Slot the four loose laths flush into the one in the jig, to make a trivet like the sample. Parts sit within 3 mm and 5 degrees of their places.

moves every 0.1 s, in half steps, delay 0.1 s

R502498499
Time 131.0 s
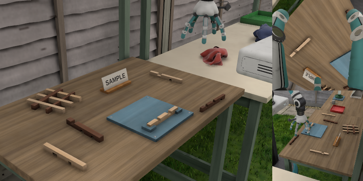C525 R575597599500600500431500428158t500410647i585472647m553573647r447573647l415472647e613467532

B499504500
B498515500
B495529500
B493540500
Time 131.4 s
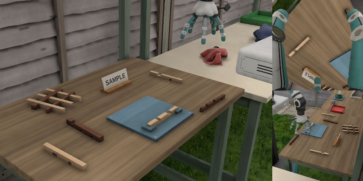C525 R572597594500600499430500428158t500410647i585472647m553573647r447573647l415472647e610467527

B492546500
B493546500
R504500502 B494541500
B495532500
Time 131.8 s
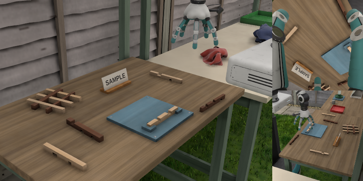C525 R560597577501600500431500428158t500410647i585472647m553573647r447573647l415472647e598467511

B497519500
hold
hold
hold
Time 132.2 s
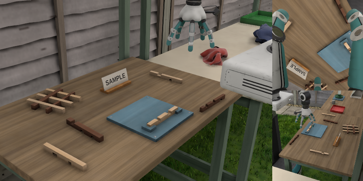C525 R558597574500600500431500428158t500410647i585472647m553573647r447573647l415472647e596467507

hold
hold
hold
hold
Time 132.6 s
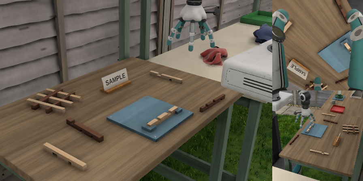C525 R558597573500600500431500428158t500410647i585472647m553573647r447573647l415472647e596467507

hold
hold
Ri504499498l496499498
Ri512496494l488496494
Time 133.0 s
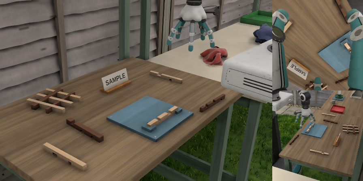C525 R558597573500600500431500428158t500410647i587472646m553573647r447573647l413472646e596467507

Ri513496493l487496493
Ri517495490l483495490
Ri513496491l487496491
Ri512496491l488496491
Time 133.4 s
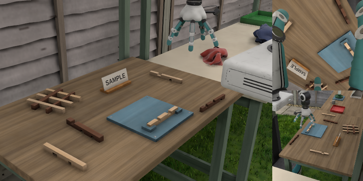C525 R558597573500600500431500428158t500410647i605466635m553573647r447573647l395466635e596467507

Ri509497493l491497493
hold
Rt500501500m499499500r501499500
R506506495500508500500t500505500m497496500r503496500
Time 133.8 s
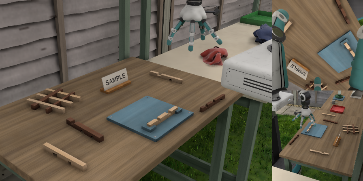C525 R558597573500600500430500429158t500411647i612464630m552572647r448572647l388464630e596467507

R514516492500518500500t500508500m495494500r505494500
R527534485500536500500t500510500m494492500r506492500
R537550480500554500500t500510500m494492500r506492500
R548564474500568500500t500508500m494491500r506491500
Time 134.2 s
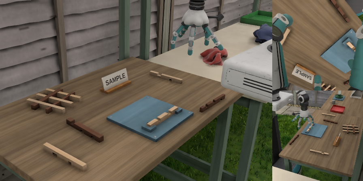C525 R564606570500600500411500454137t500423647i611464631m545562647r455562647l389464631e596468509

R553572471500576500500t500506500m494491500r506491500
R555576470500582500500t500505500m494491500r506491500
R555578470500582500500t500506500m494491500r506491500
R553578468500582500500t500507500m494491500r506491500
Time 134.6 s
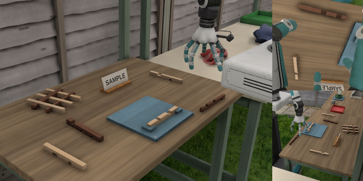C525 R575623563500600499401500514115t500431647i611464631m538551647r462551647l389464631e596472516

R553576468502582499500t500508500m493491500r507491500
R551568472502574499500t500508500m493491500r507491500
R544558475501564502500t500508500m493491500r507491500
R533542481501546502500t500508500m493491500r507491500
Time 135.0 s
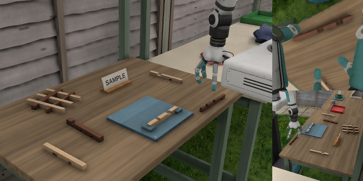C525 R584637558500600499419500558093t500440647i611464631m530542647r469542647l389464631e596478526

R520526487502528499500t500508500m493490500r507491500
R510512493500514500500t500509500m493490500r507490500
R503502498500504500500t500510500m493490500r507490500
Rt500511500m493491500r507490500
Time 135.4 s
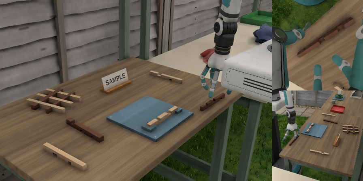C525 R587640557500600500427500569067t500451647i611464631m522531647r478531647l389464631e596480529

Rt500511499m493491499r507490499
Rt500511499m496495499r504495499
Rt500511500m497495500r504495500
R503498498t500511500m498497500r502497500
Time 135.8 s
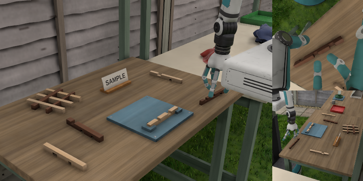C525 R587640557500600500427500569043t500466647i611464631m516522647r484522647l389464631e596480529

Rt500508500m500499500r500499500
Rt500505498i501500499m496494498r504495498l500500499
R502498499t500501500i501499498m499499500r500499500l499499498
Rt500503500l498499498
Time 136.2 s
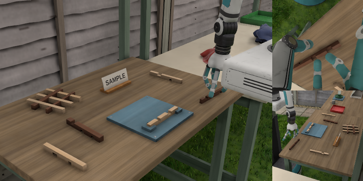C525 R587640556500600500427500569033t500473646i611464631m514519646r486519646l391465632e596480528

Rt500504499i501499499m498498499r502498499l497499498
R502498503t500501500i503499497m501501500r500501500l496499497
R504498512t500500501
R506498525i503499497
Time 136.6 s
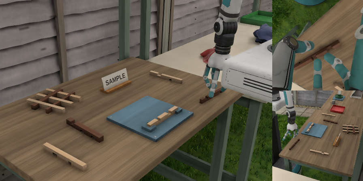C525 R587640558500600500427500569033t500475646i610464632m514520646r486519646l388464630e597480529

R510498544500502500500i504499496
R512496560
R513496565
R512498556500502500500
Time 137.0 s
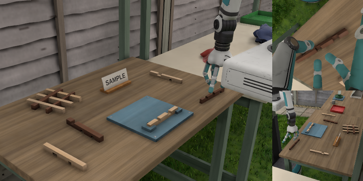C525 R589640570500600500428500569034t500475647i611464631m515520646r486520646l389464631e599483532

R507498537
R504498519
R502498506
hold
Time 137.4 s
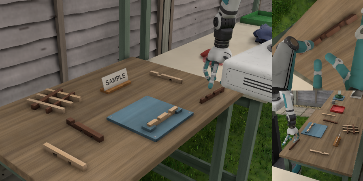C525 R590640575500600500428500570034t500475647i611464631m515520646r486520646l389464631e600484534

R502498499
hold
R502506499
R500520497
R500536497
R502548499
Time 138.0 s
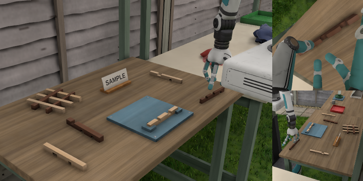C525 R590644575500600500428500570034t500475647i611464631m515520646r486520646l389464631e599487537

R502548499i503499497
R502540499
R502526499
hold
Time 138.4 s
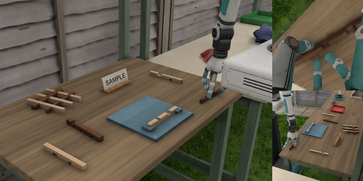C525 R590653575500600499428500570034t500475647i611464631m515520646r486520646l389464631e598494543

hold
hold
hold
Rt500504500i501500499m498498500r501498500
Rt500505500m497497500r502497500
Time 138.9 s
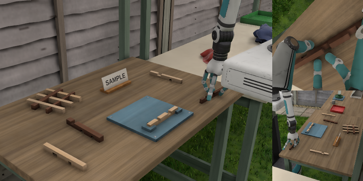C525 R590653575500600500428500570034t500475647i612464630m515520646r486520646l389464631e598494543

Rt500506500m497496500r502496500
Rt500506500m497496500r503496500
Rt500505500m497496500r503496500
Rt500506500m497496500r503496500
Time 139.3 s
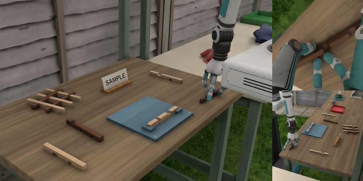C525 R590653575500600500428500570021t500483647i610464632m511515647r489515647l389464631e598494543

Rt500506500m497496500r503496500
Rt500506500m497496500r503496500
Rt500502500m497496500r503496500
Rt500505497m498497498r502497498
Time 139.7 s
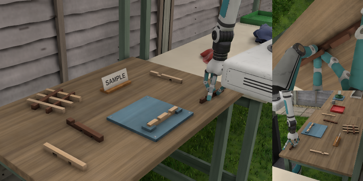C525 R590653575500600500428500570013t500487648i610464632m508512648r491512648l389464631e598494543

Rt500514491i500500499m494491493r506491493l501500501
Rt500522485i497501502m490485488r510485488l504501503
R502494499t500523484i495502504m489483487r511483487l507502506
R502484499i495502504m490483488r510483488l506502505
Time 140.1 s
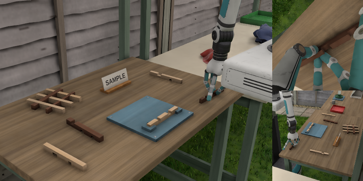C525 R590653575500600500428500570009t500489646i606466635m507511646r493511646l391465633e598494542

R499468496500502500500i497501502m491483488r509483488l506502505
R493454490500504500500i499500501l506502504
R479448481500512500500
R459448465500524500500
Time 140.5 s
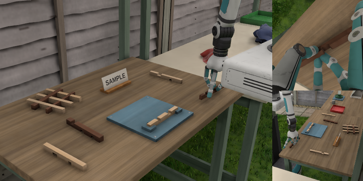C525 R589646574500600500430500572009t500489646i599468641m506511646r493511646l399467639e598487537

R439458448500536500500i501500499l505502503
R420476429500546500500m492483488r508483488l506502504
R411490419500552500500
R407496417500556500500l504501502
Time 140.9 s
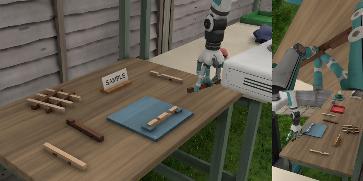C525 R572639560501600500458500591008t500489646i596469642m506511645r493511645l405469643e588481526

R407498417500558503500
R407498417500556503500
R407498417498556501500l502501501
R407498417498556501500
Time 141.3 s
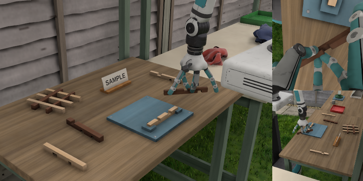C525 R553638544501600501494499600008t500489646i596469643m506511645r493511645l408470644e575480516

R406500420500556503500
R406502420500558503500m493482489r507483489l502501501
R409504421498556501500
R414508424498552501500
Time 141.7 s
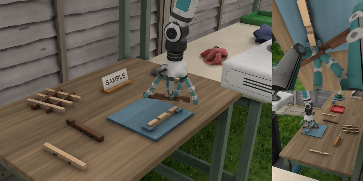C525 R532639527501600501536499593008t500489646i596469643m507511646r493511645l409471645e563482504

R426514437500544503500
R448518454500532503500
R469516471497520502500
R486510488497510502500
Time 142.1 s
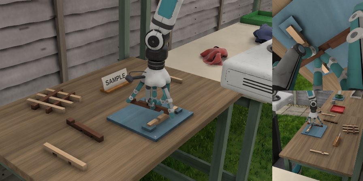C525 R518642515501600501561499579008t500489646i596469643m507511646r493511645l410471645e555486498

R496506498
R503502500m493482488r506482489l501500500
hold
hold
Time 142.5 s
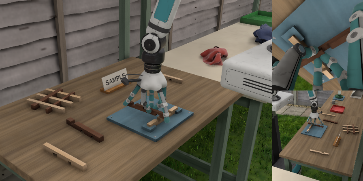C525 R517644514500600500563500577008t500489646i596469643m507511646r493511645l411471645e554487499

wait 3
Rm494481488r506482489
hold
R504498502
hold
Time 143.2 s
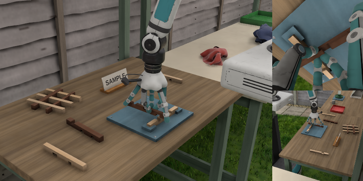C525 R517643514500600500563500577008t500489646i596469643m507511646r493511645l411471645e554487499

R503498500
hold
R502502499501500502500
R500506500501500504500
R500510500
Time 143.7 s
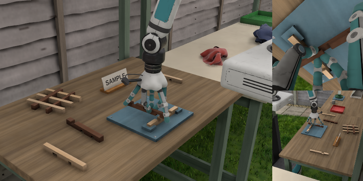C525 R517644514499600500563501578008t500489646i596469643m507511646r493511645l411471645e554488499

R503510500500500503500t500523484m495481488r505482489
R502510499
R503510500
R503510500
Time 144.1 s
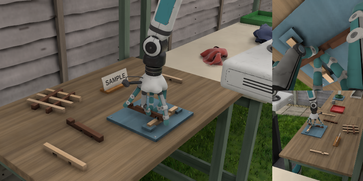C525 R516647514498600500563502578008t500489646i596469643m507511646r493511645l411471645e553489500

R503508500
R503508500
R503506500
R503506500
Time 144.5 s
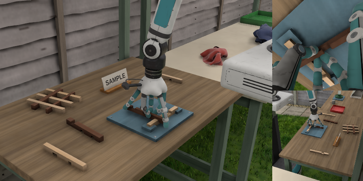C525 R517649514498600500563502577008t500489646i596469643m507511646r493511645l411471645e551491500

R502506499
R502506499m496481489r504482490
hold
R503500500
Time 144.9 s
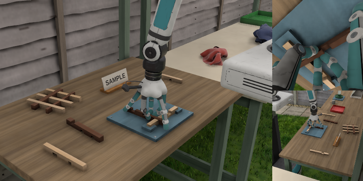C525 R516651514498600500563502577008t500489646i596469643m507511646r493511646l411471645e550492500

hold
hold
Rt500515491i502499498m496489494r504490494
Rt500503499i501500500m499498499r500498499
Rt500499500m501500500r499500500
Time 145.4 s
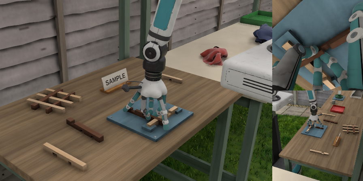C525 R516651514498600500563502577009t500489647i595469643m507511646r493511646l411471645e551492500

Rm501500500r499500500
Rt500500499m501500499r499500499
Rt500500499i499500500m501501499r499501499
Rt500496499i502499499m503503500r497503500l497499499
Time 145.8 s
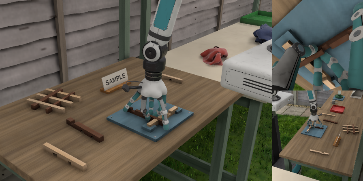C525 R517651514498600500563502577013t500486647i596469643m508512646r492512646l411471645e550492500

Rt500493499i509497494m505505500r495505500l488496493
Ri512496492m504504501r496504501l487496492
Rt500497501i508497494m502502501r498502501l487496492
R503494500i505498496m500500501r500500501l489496492
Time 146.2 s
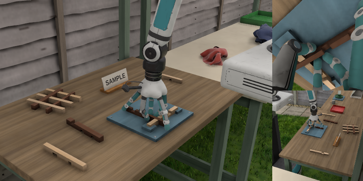C525 R516651514498600500563502578025t500480646i604466637m512516646r488516646l400468639e550492500

R503484500i504498497l491497493
R504472502500498500500i504499496l493497494
R505460506500492500500i504499496l495498496
R507452520500482500500
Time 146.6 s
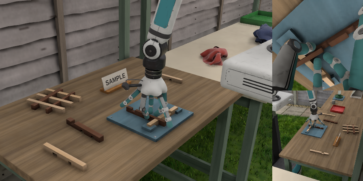C525 R517645514498600500561502579024t500480647i607466635m512516647r488516647l388463630e554488500

R511452542500466500500i503499497l499500499
R516462563499448498500
R517476580499432498500
R519488590500422500500l497499498
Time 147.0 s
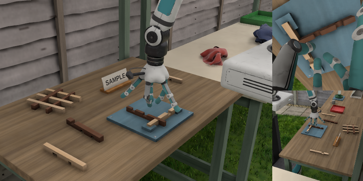C525 R519637527498600499528502596024t500480647i606466636m512516647r488516647l390464632e561484505

R522496593502418499500
R525498594502418499500l498499498
R523498595502416499500l499500499
R523498598503414500500
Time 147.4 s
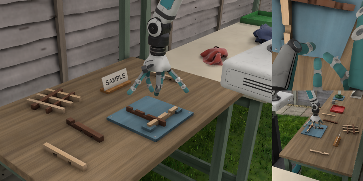C525 R524637548500600498467502595024t500480647i606466636m512516647r488516647l387463629e565487515

R523498598503412500500
R523498598502412499500
R523498598502414499500
R524498599501414502500
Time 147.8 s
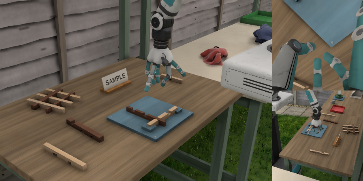C525 R528637566501600499421501561024t500480647i606466636m512516647r488516647l387464629e568492525

R524498599501412502500
R523498598503412500500
R521498596503414500500
R523500598503414500500
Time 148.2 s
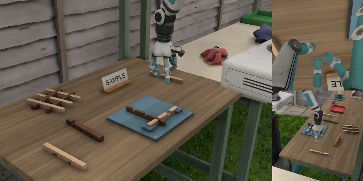C525 R533637591500600499400500493024t500480647i606466636m512516647r488516647l387464629e572499534

R523504598501412502500
R521506596501414502500
R520506587503424500500
R516506573503436500500
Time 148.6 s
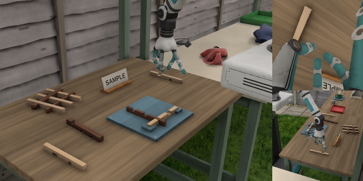C525 R538639611500600500423500436024t500480647i606466636m512516647r488516647l387464629e576509543

R511504549503454500500
R509502528500472500500
R504500512500488500500
hold
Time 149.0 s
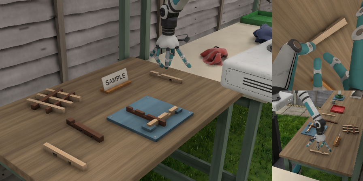C525 R540639619500600499441500419024t500480647i606466636m512516647r488516647l387464629e577515547

hold
hold
hold
R500498497
R499498496
